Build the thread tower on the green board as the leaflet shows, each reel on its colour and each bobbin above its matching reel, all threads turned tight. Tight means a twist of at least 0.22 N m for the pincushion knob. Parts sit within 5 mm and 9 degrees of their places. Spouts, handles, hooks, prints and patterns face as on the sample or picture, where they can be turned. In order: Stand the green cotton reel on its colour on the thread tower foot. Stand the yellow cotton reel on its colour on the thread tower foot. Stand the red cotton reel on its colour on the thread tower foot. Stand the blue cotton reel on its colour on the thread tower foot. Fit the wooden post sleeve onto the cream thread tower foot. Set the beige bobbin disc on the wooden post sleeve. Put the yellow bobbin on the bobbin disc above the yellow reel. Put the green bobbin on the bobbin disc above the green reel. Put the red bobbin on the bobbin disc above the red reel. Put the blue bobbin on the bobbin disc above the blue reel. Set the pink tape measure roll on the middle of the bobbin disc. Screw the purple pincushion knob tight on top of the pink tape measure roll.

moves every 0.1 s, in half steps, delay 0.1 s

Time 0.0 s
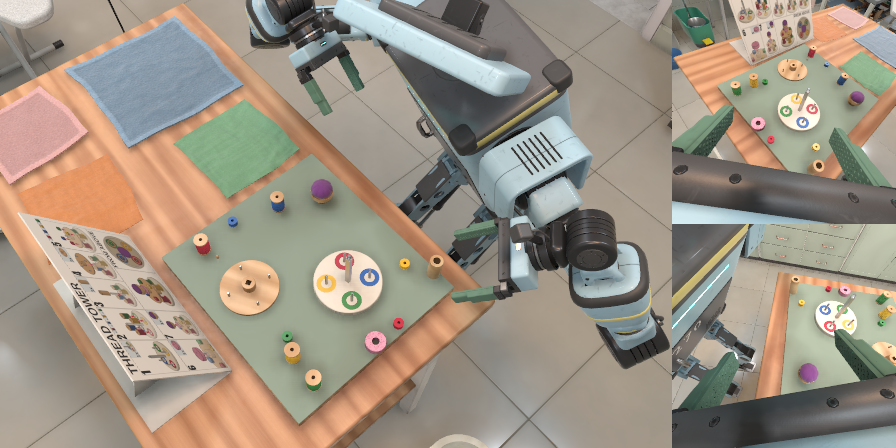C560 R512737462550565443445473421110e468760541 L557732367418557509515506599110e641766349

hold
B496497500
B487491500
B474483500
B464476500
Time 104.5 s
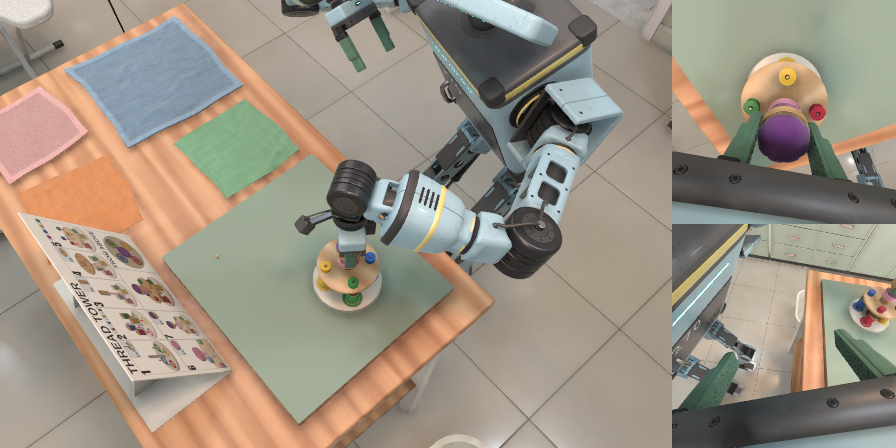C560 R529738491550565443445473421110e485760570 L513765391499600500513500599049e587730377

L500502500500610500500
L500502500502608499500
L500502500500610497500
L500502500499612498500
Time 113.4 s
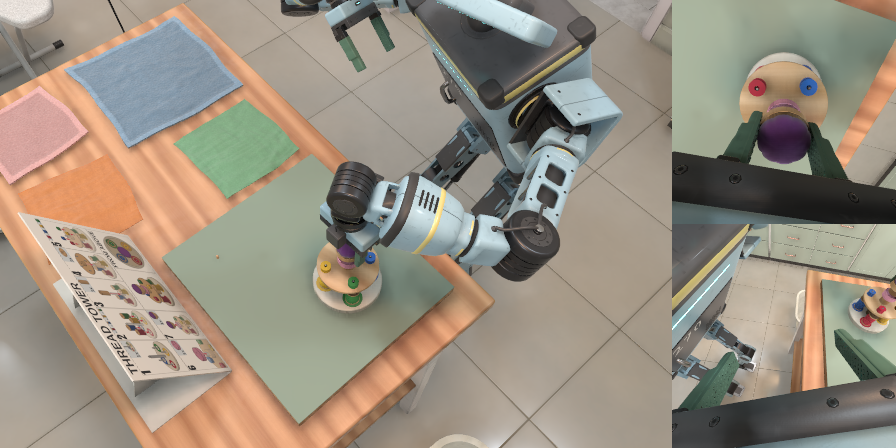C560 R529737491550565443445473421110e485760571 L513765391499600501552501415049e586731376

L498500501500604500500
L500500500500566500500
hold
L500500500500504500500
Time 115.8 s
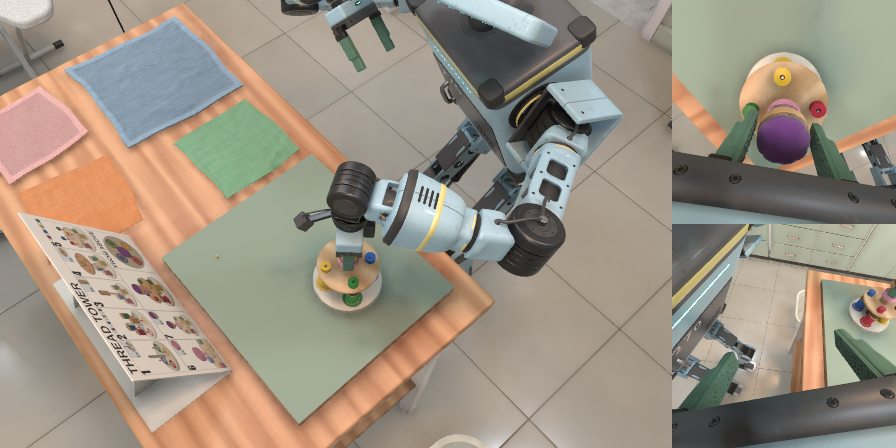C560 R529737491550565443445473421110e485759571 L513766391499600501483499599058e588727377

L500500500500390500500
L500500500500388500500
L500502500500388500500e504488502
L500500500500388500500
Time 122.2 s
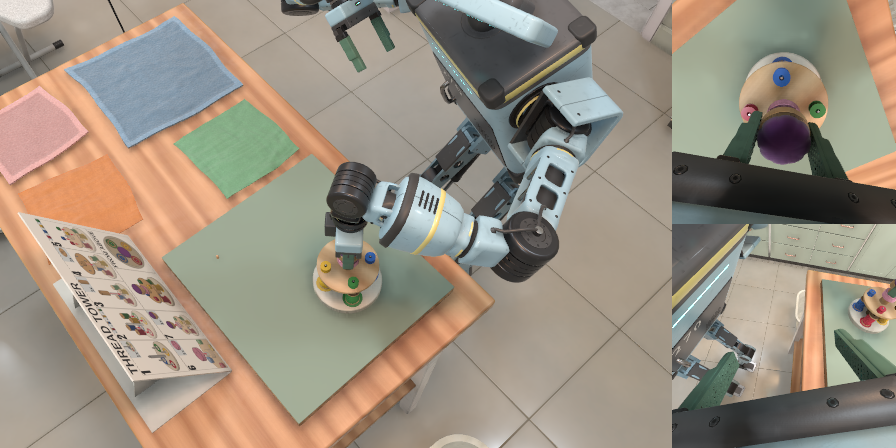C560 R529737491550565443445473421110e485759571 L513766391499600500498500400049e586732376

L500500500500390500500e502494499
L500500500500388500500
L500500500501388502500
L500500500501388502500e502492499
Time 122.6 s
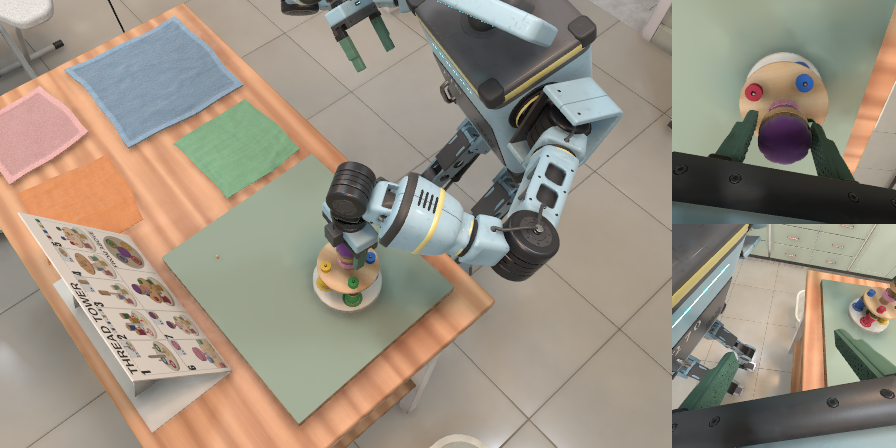C560 R529737491550565443445473421110e485759571 L513766391499600500572501430058e586731376

Re499504496 L500500500500388500500
L500498500500388500500e501490502
L500502500500390500500
L499496498500390500500
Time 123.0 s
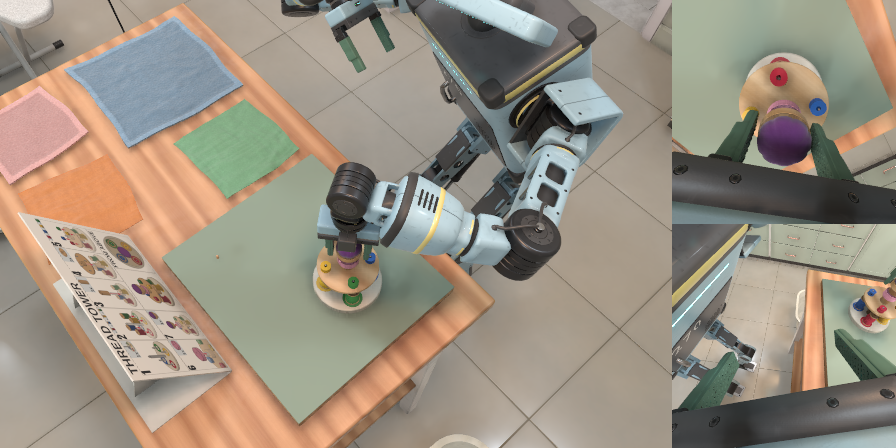C560 R529737491550565443445473421110e485760571 L513766391499600501600501507058e587729377

L502504499500388500500
L500500500500388500500e506490501
L500498500500388500500
L500500500500388500500
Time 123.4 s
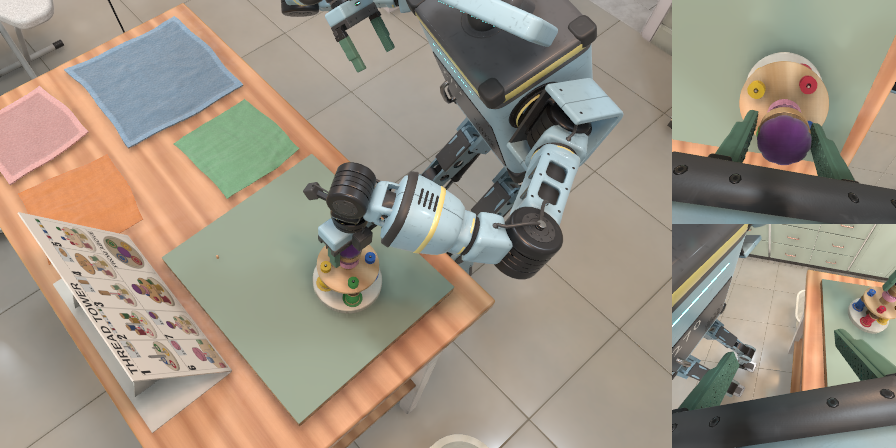C560 R529738491550565443445473421110e485760570 L513766391499600501562500579058e587728377

L500500500500390500500
L500500500500390500500e506490501
L500500500500388500500
L500500500500390500500
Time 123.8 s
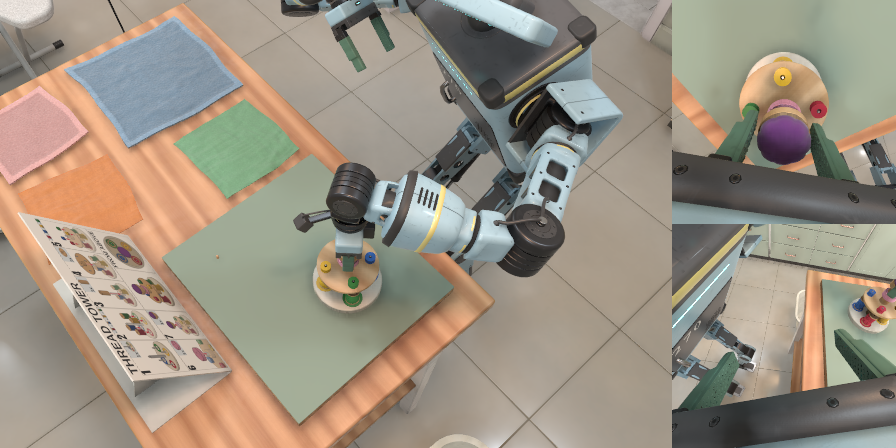C560 R529737491550565443445473421110e485760570 L513766391499600501484499599058e588726377

L500500500500388500500
L500500500500388500500e504488502
L500500500500388500500
L500500500500390500500
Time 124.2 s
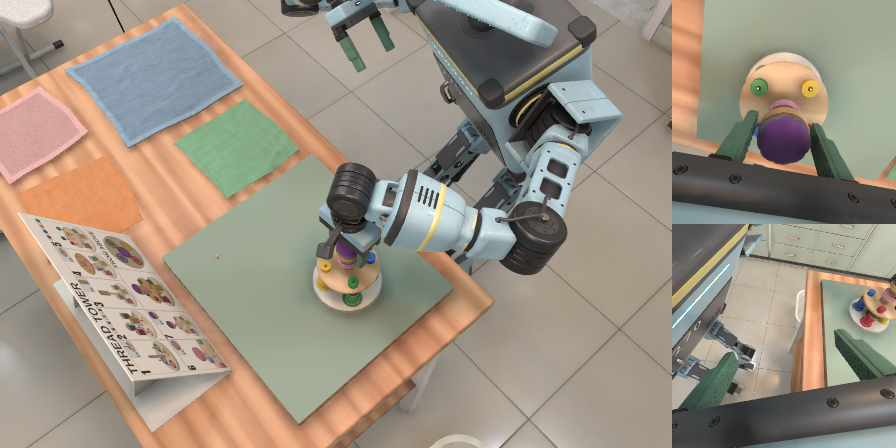C560 R529738491550565443445473421110e485760570 L513766391499600501416499554058e588725377

L500500500500390500500
L500500500500388500500
L500500500500390500500e502486503
L500500500500388500500
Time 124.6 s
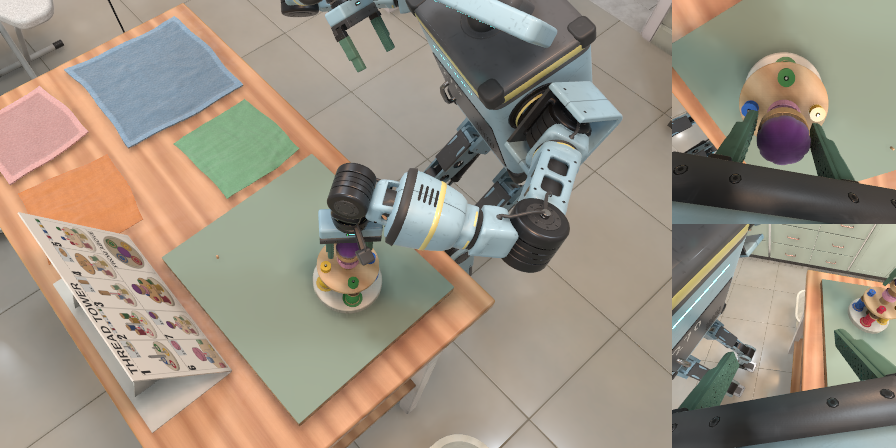C560 R529737491550565443445473421110e485760570 L513766391499600501403499474058e589723378

L501498502500388500500
L501500502500396500500
L500500500500436500500
L500500500502476499500
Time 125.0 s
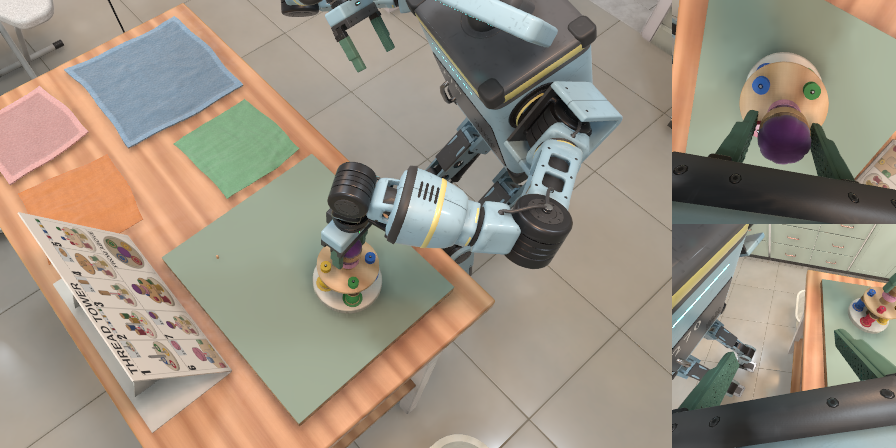C560 R529738491550565443445473421110e485760570 L513766391499600500449500414058e589721378

hold
L500500500500500500481
hold
hold
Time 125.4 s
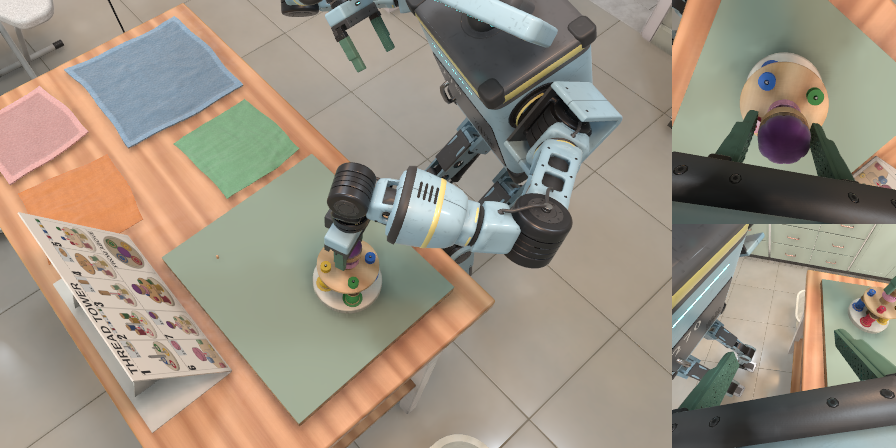C560 R529738491550565443445473421110e485760570 L513766391499600501453500412050e589721378

hold
hold
hold
L500502500500546500500
L500504500500592500500e499506498
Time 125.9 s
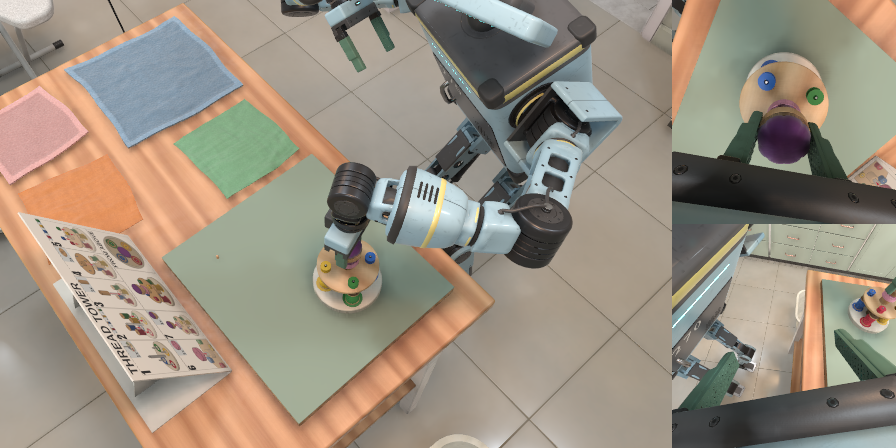C560 R529737491550565443445473421110e485760570 L513766391499600501442500419049e589722378

L500506500500610500500
L500506500500612500500
L500508500500610500500
L500510500500612500500
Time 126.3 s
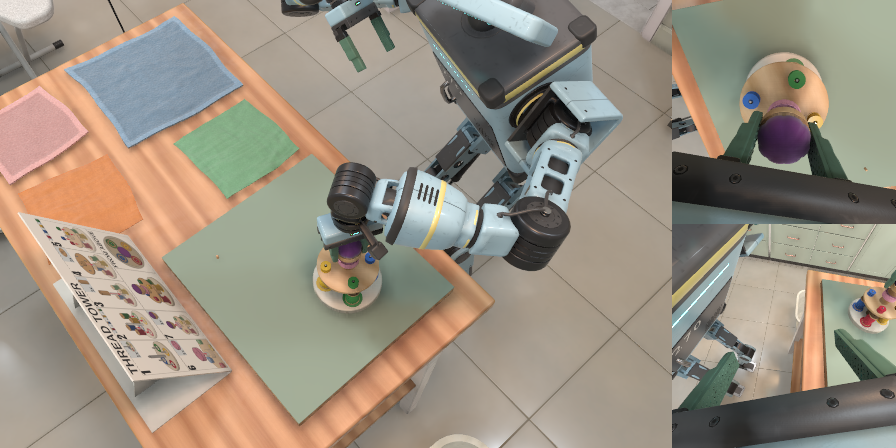C560 R529738491550565443445473421110e485760570 L513766391499600501401499488049e588724377

L500510500500610500500e499506498
L500512500500610500500
L500514500500610500500
L500514500500612500500
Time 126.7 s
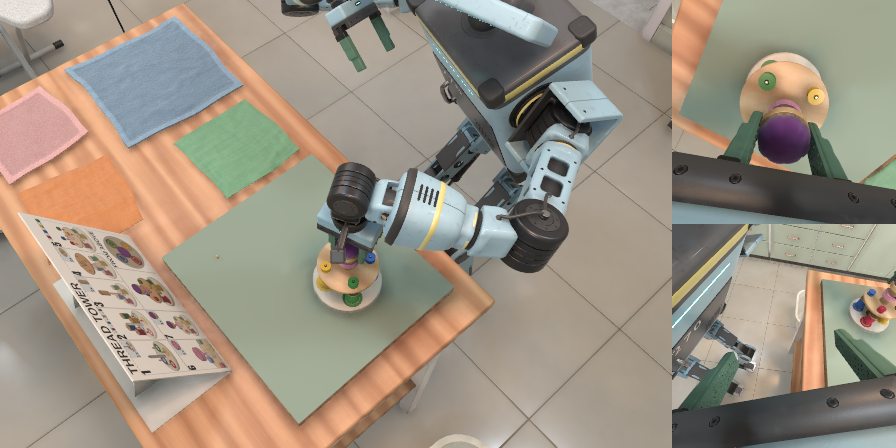C560 R529737491550565443445473421110e485760570 L513766391499600501424499564049e588725377

L500514500500612500500
L500516500500612500500
L500516500500610500500e500508497
L500516500500612500500e503504498
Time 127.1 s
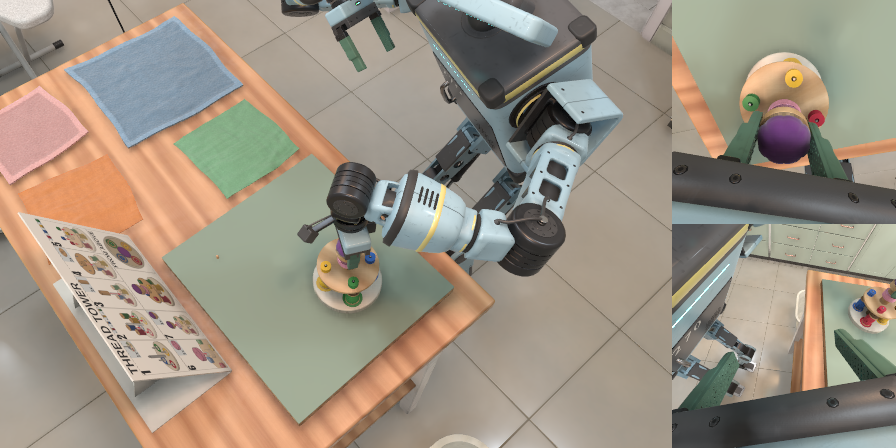C560 R529737492550565443445473421110e485760570 L513766391499600501495499600049e588727377

L500516500500614500500
L500516500500614500500
L499502498500490500500
hold
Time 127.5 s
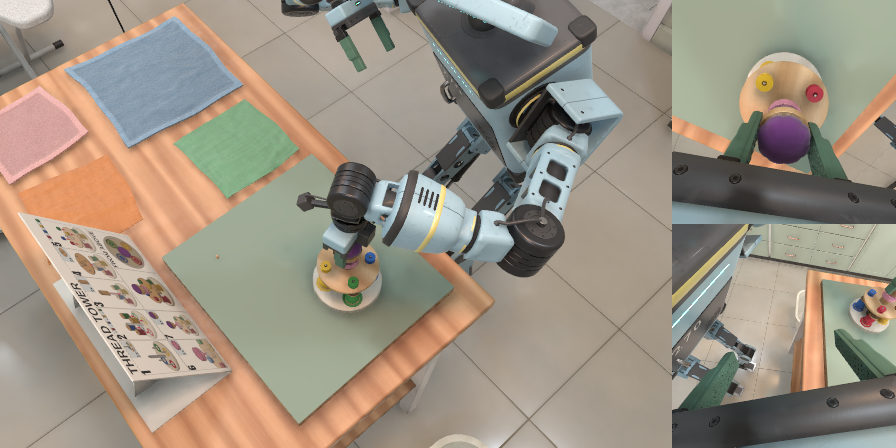C560 R529738491550565443445473421110e485760570 L513766391499600501546500589049e587728377

hold
hold
hold
L499502498500496500532
hold
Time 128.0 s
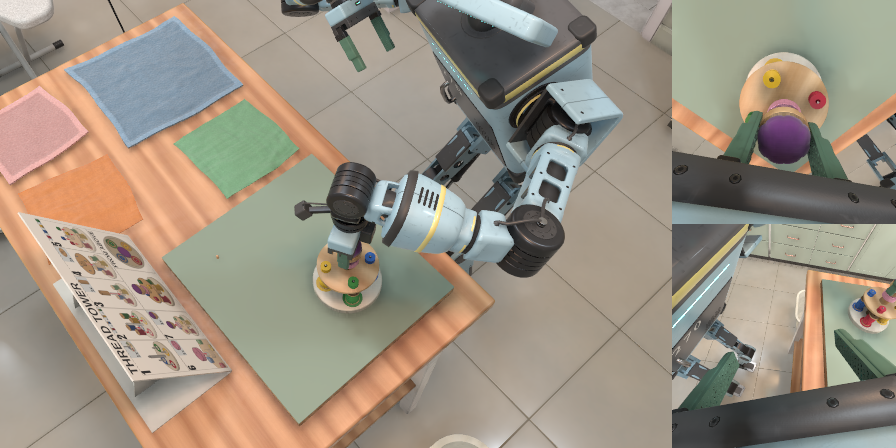C560 R529737491550565443445473421110e485760570 L513766391499600501533500594049e587728377

hold
hold
hold
hold
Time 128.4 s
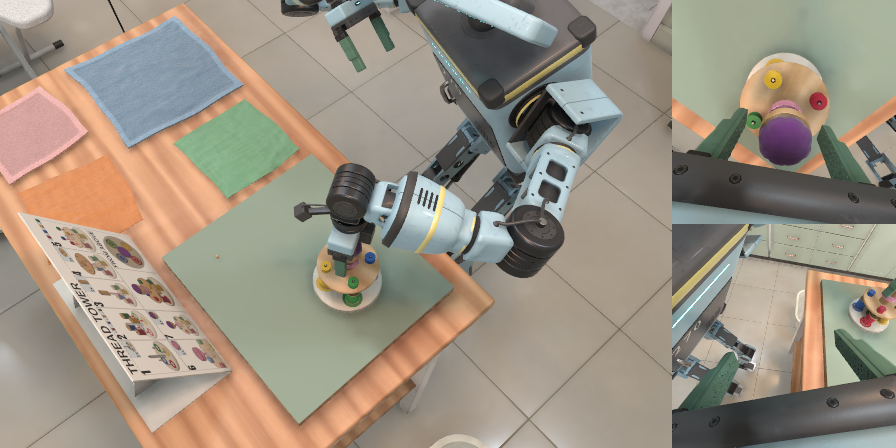C560 R529737491550565443445473421110e485760570 L513766390499600501532500595081e587728377

L500498500
L500486500
L500468500
L504440502
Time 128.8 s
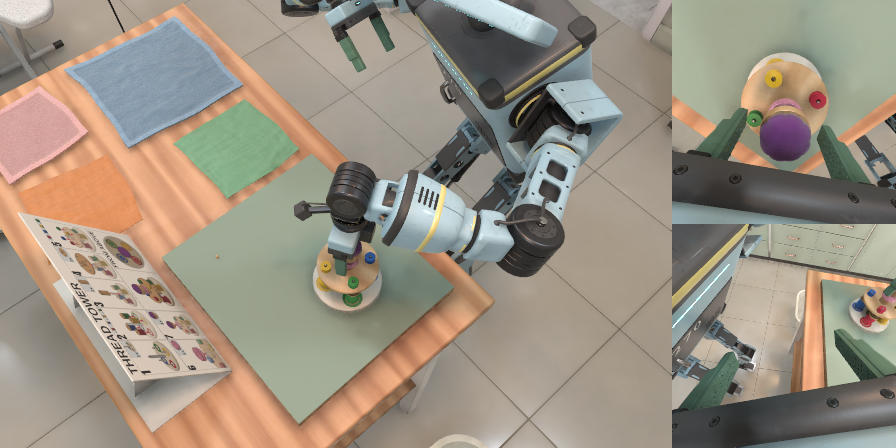C560 R529737491550565443445473421110e485760570 L513763390499600501531500595081e587727377

L511418502e503450515
L524414503e515440514
L538422502e529452506
L540446501e526476499
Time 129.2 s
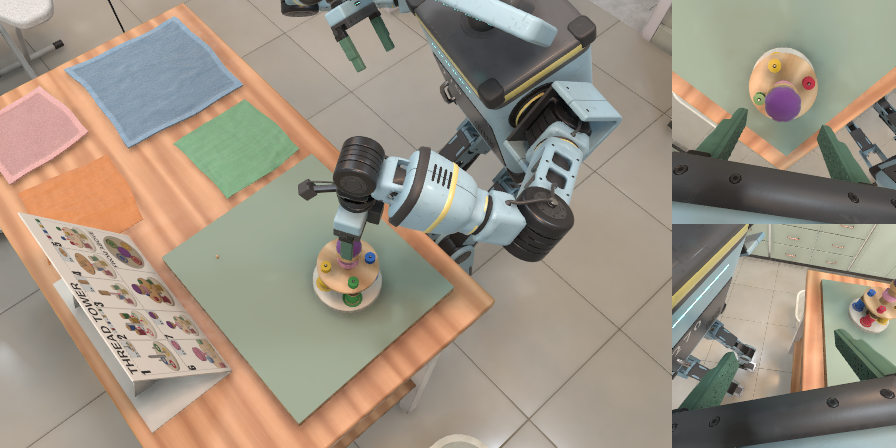C560 R529737492551565443445473421110e485760570 L518745391499600501532500595081e590716380

L532468500
L517486500
L507496500
hold
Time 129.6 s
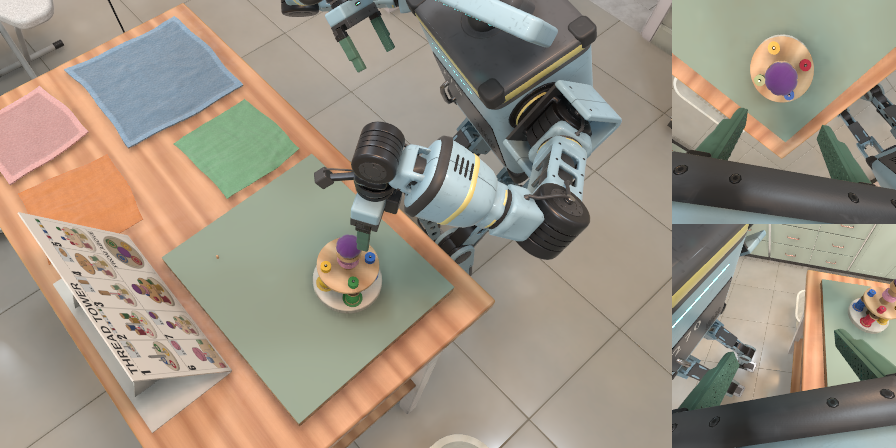C560 R529737491550565443445473421110e485760570 L523741391499600501532500595081e593715379

hold
hold
hold
hold
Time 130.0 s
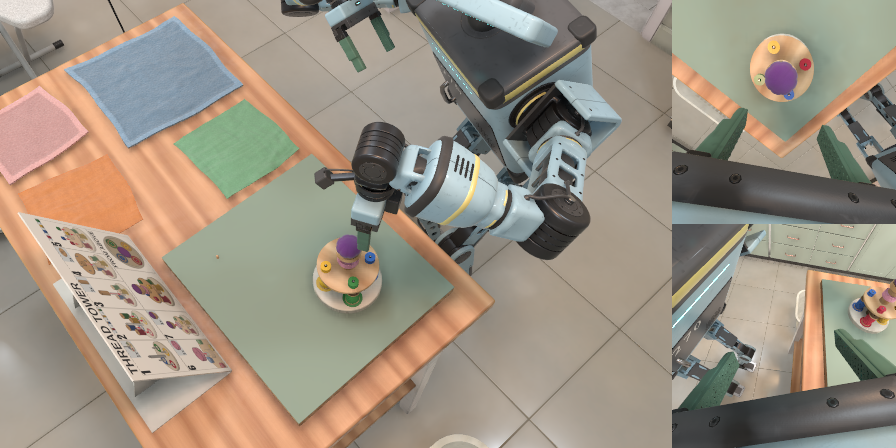C560 R529737491550565443445473421110e485760570 L523741391499600501532500595081e593715379

hold
hold
hold
hold
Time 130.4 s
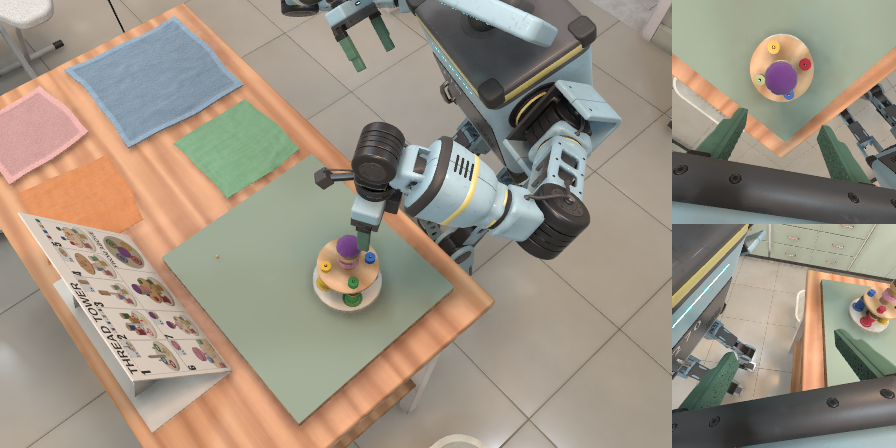C560 R529737491550565443445473421110e485760570 L523741391499600501532500595081e593715379

done
